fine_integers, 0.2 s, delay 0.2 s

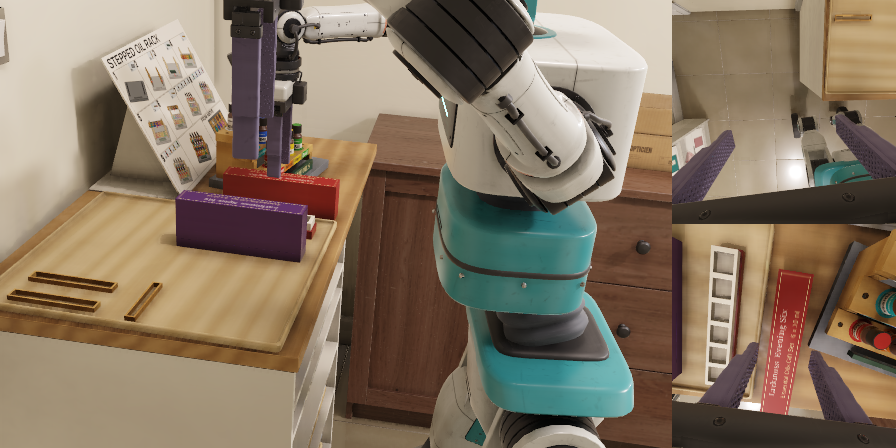R 401 -387 96, 0 0 -100, -13 -99 0, 64. L 370 239 368, 0 0 -100, 0 -100 0, 128. Base. Camera 267 1065 631, 1 -91 -41, -100 -4 6
40122,-38710,9598,31320,-1994,24,6426,36960,23880,36803,31408,23,9,12800,0,0,0

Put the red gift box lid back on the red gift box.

39409,-38606,3948,31347,-1998,41,6426,36971,23874,36799,31411,25,10,12800,0,3,0
